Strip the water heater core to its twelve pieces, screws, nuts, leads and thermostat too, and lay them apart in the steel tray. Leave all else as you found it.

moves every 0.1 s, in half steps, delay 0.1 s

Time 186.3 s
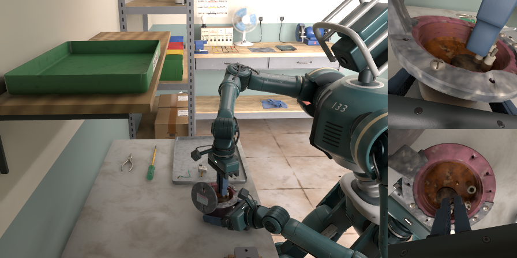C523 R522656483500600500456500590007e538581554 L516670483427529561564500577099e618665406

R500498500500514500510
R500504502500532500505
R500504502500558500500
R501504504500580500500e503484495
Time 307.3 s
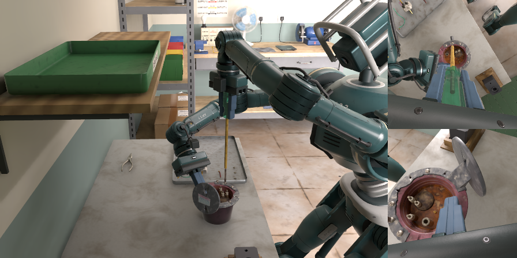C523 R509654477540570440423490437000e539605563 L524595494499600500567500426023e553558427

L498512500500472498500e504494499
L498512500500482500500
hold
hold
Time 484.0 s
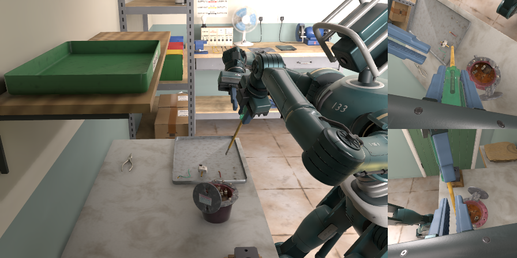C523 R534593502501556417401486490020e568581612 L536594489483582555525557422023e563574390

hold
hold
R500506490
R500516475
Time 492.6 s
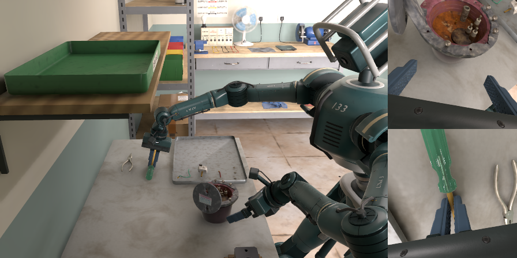C523 R457676563476597497403476500007e542603577 L534662471443567548564500577110e579605373

L498506509508502506500e536562495
L497504511508502506500e549584500
L494508501506500509500e565590502
L494506501507500511500e570590509
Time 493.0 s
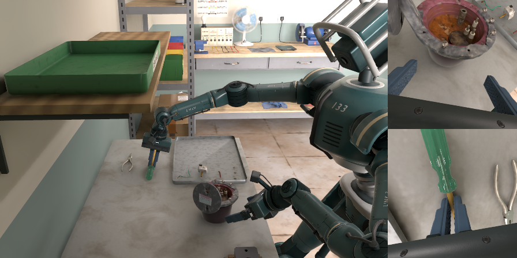C523 R457676563476597497403476500007e542603577 L533663472440561552565499576110e586619373

L495504503509500510500e577592520
L494504501509498510500e575582527
L492504500509498510500e565566529
L492504502509498510500e557556529
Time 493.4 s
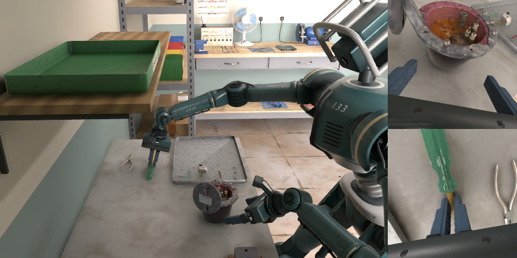C523 R457676563476597497403476500007e542603577 L532664473435552555565500576110e606641378

L493504504509498510500e550546529
L491504506509498512500e547540530
L488506509515500517500e555544538
L486508510517500520500e556544544
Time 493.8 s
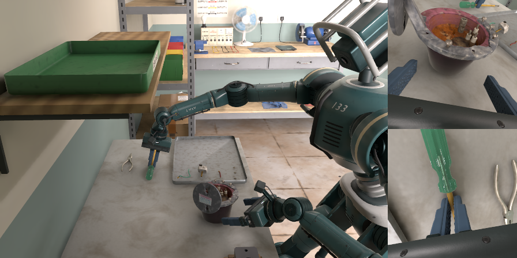C523 R457676563476597497403476500007e542603577 L530665474431543558564500577110e613648382

L487506507515498517500e542532535
L491502506509498512500e524518523
L495502503e511508512
L498502500502500501500
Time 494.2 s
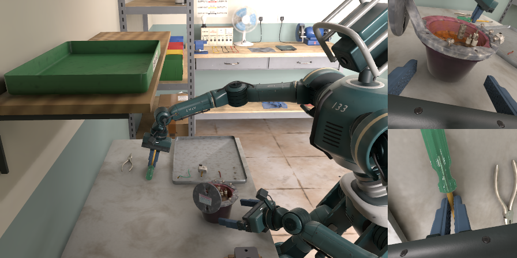C523 R457676563476597497403476500007e542603577 L528666475427530561564500577110e622655390

hold
L500500500500500500500
R500504500500500500513
hold
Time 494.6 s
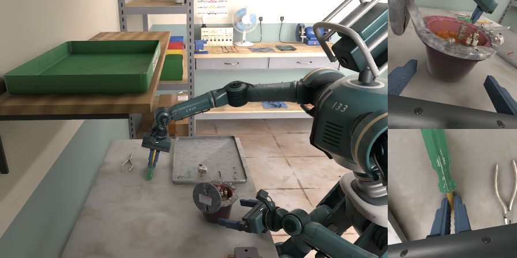C523 R457676563476597497403476500007e542603577 L528667475427529561564499577110e623655390

hold
hold
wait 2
R508484500500500500496 L488504509e496512516
R514462497501500498500 L475508517e489524532
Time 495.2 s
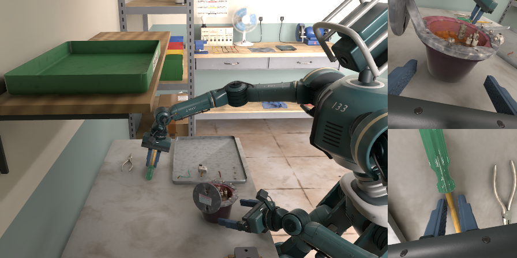C523 R457675563476597497403476499020e543602579 L528667476427529561564499577110e623656392

R521432486 L468512522e481528540
R533418469500498494500e512438532 L464514528499500502500e476528545
R548412453500498492500 L466512527e481526546
R559414440501498489500 L470510522e486522543
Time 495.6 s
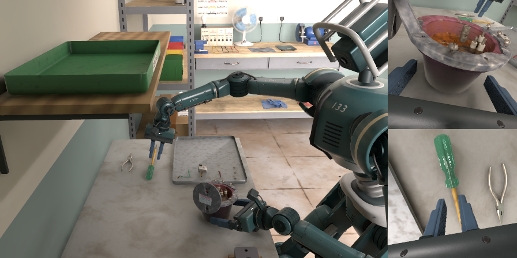C523 R462663560477597497403477499020e544593584 L521669480426529561564500577110e619661399

R569424429501498487500 L479510516e490516533
R574438418501500487500 L486506512e494510524
R579454412501500487500 L493502506
R582466409501498487500
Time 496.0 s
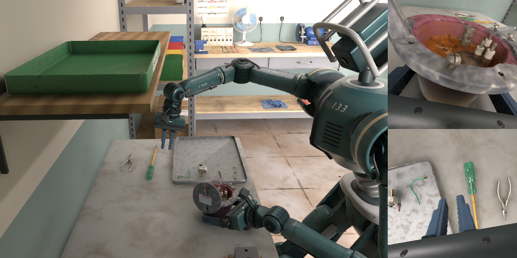C523 R476646544485599498401485498016e547581587 L516671484426529561564501577110e617665406

R584476407501498489500 L500500500
R583482405501500489500
R582486407501500489500
R580488410501498489500e489480457
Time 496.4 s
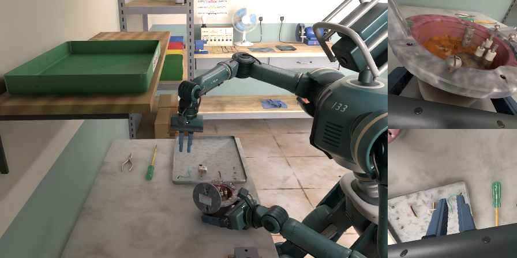C523 R496640521493600499400493498016e545575580 L516671485426529561564501577110e616665406

R573496420501498489500e489484455
R563506431500500492500e487494458 L500500500
R551514442e489500466
R540518455500500498500
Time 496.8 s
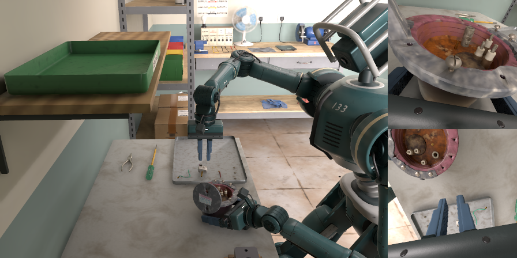C523 R510639506499600500400499497016e543573573 L516671484426529561564501577110e616665406

R527518468
R516514480
R508508492
hold
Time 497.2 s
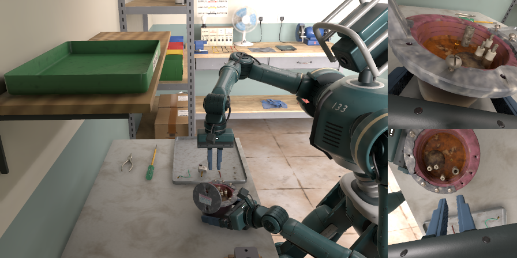C523 R516643498500600500400500497016e542573568 L516671485426529561564501577110e616665406

hold
hold
L500500500500500500460
L500500500500500500460
L500500500500500500460
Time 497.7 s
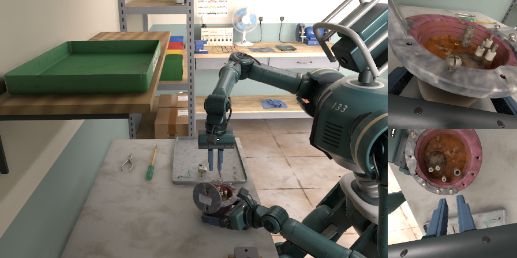C523 R517643498500600500400500497016e542574568 L516671485426529561564501577109e616665406

L500500500500500500460
L500500500500500500490
L500500500500500500490
L500500500500500500490
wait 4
R501518498
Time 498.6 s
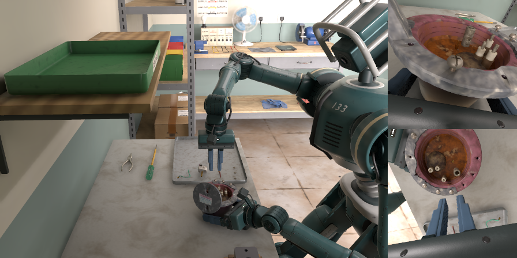C523 R517643498500600500400500497016e542574568 L516671485426529561564501577097e616665406

R501534498500502498500
R502542500
R502538500500502500500
R502530500
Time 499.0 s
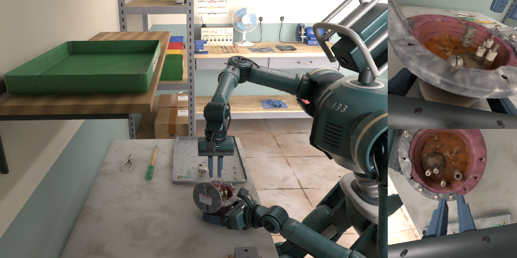C523 R517651498500600500400500498016e541578568 L516671485426529561564501577097e616665406

R502520500
R500512500
hold
R500500500
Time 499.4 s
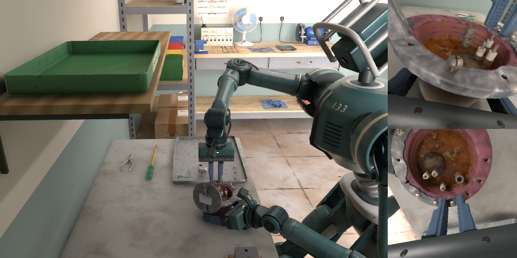C523 R517654498500600500400500498016e540579567 L516671485426529561564501577097e616665406

hold
hold
hold
R500500500500500500484
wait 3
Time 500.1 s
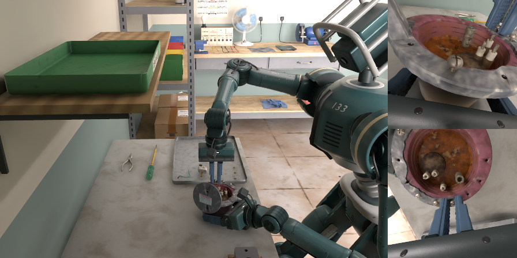C523 R517654498500600500400500498008e540579567 L516671485426529561564501577097e616665406

hold
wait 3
R500490500
R500480500
R500472500
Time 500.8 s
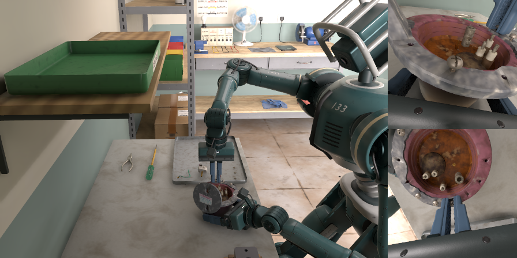C523 R518653498501600500400501498007e540579567 L516671485426528562564500577097e616665406

R499470502
R497468503
R500478500
R500488500
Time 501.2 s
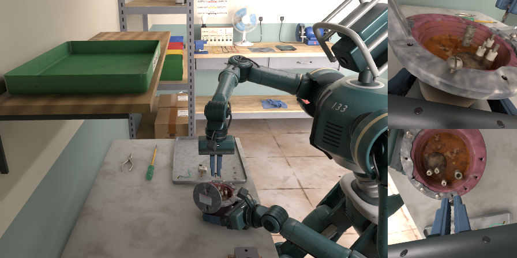C523 R517647498500600500400500498007e541576568 L516671485426529561564501577097e616665406

hold
hold
hold
R506500515496502501500
R511496534490502500500
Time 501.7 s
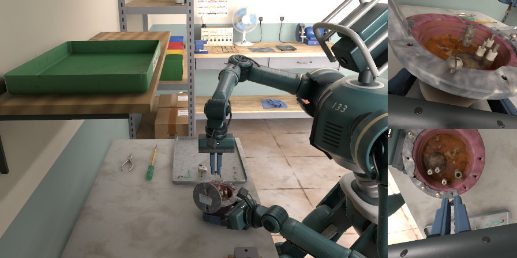C523 R517646498500600499400500498007e542576570 L516671485426529561564501577097e616665407

R516494556484502500500e527500584
R520492571477502500500e544504609
R526492586471502501500
R530494596467504500500
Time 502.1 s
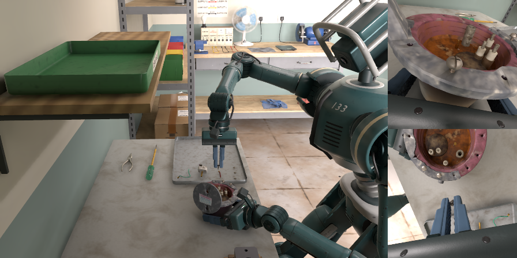C523 R521645509500599488400500500007e547576586 L516671484426529561564501577097e616665406

R531504599467504500500
R529514598467504500500
R528524596469504500500
R528532596471504499500
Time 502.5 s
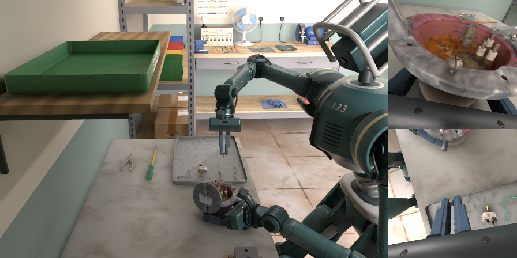C523 R527646531498593463400499503007e569586614 L516671484426529561564501577097e616665406

R526540595471502501500
R525544593471502501500
R524544587471504501500
R521544577473502500500
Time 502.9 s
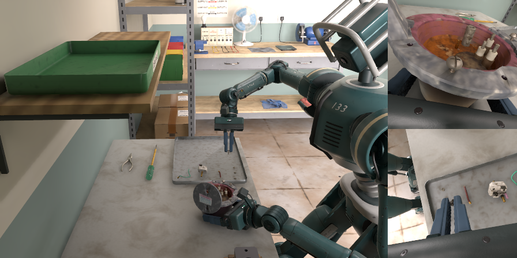C523 R534655554496580441400500506007e600595628 L516671484426529561564501577097e616665406

R515546560480502501500
R511550543486502501500
R506550525492500502500
R503544512498500500500
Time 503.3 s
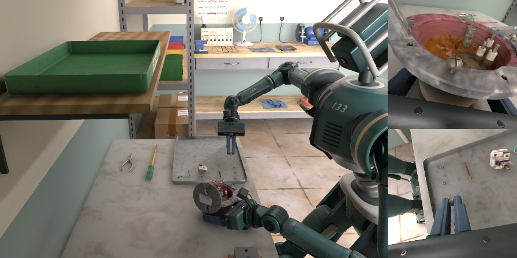C523 R537665566495572430400501508007e605596629 L516671484426529561564501577097e616665406

R500534502
R500524500
hold
R500504500
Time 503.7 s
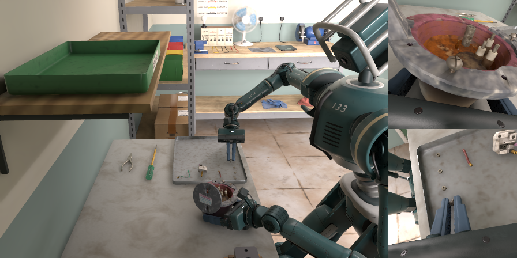C523 R538673567495571430400500508007e603597628 L516671484426529561564501577097e616665406

hold
R500500500
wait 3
R500500500500500500510
R500500500500500500509
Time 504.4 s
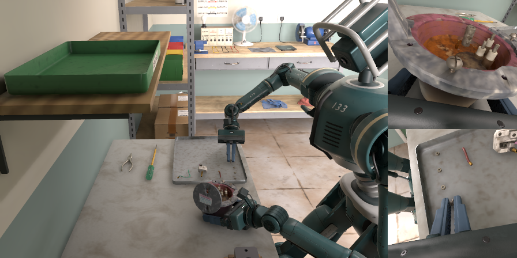C523 R538673567495571430400500508007e603597628 L516671484426529561564501577097e616665406

hold
hold
hold
hold
R500480502
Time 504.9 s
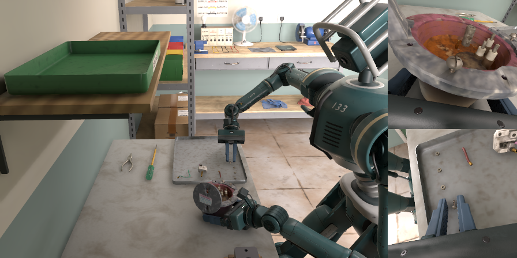C523 R538673567495571430400500508016e603597628 L516671484426529561564501577097e616665406

R500460500
R497444486510504498500
R492430469521508495500
R490422451529512493500
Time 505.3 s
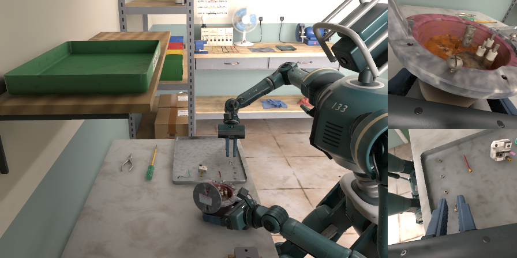C523 R537665566494573432400501509016e606596629 L516671485426529561564501577097e616665406

R488422437532514490500
R485430425534516489500e421476483 Le500500502
R483442416535518491500e394464471
R481454408533516492500e374454451
